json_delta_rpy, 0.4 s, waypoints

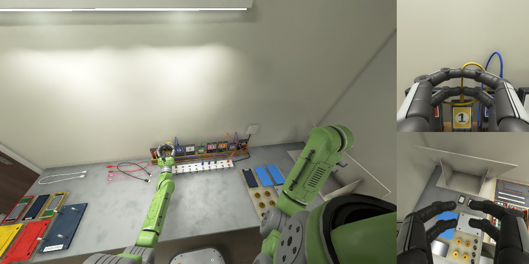R 357 -589 330, 16 -62 -77, -97 -26 1, 20, tips 19 -18 131, 18 18 131, -18 18 130, -18 -18 131. L 681 102 166, 98 -3 17, -3 -100 -2, 0, tips 19 5 131, 18 -6 131, -18 -9 130, -18 6 131. Base. Camera 113 -14 808, 71 -11 -69, -15 -99 0

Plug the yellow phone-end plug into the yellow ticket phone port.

{"right": {"position": {"x": 0.3, "y": -0.1, "z": 0.1}, "thumb": {"thumb_x": 0.4, "thumb_y": -0.6, "thumb_z": 0.0}, "index": {"index_x": 0.0, "index_y": 0.5, "index_z": -0.3}, "middle": {"middle_x": 0.0, "middle_y": -0.7, "middle_z": -0.5}, "ring": {"ring_x": 0.0, "ring_y": 0.7, "ring_z": -0.3}}, "left": {"position": {"x": -0.7, "y": -0.5, "z": 3.1}, "thumb": {"thumb_x": -0.1, "thumb_y": -24.5, "thumb_z": -23.9}, "index": {"index_x": 0.0, "index_y": 35.2, "index_z": -36.9}, "middle": {"middle_x": 0.0, "middle_y": 34.2, "middle_z": -33.0}, "ring": {"ring_x": 0.0, "ring_y": -33.9, "ring_z": -34.9}}, "base": {"forward": 0.0, "left": -0.1, "turn_left": 0.0}}
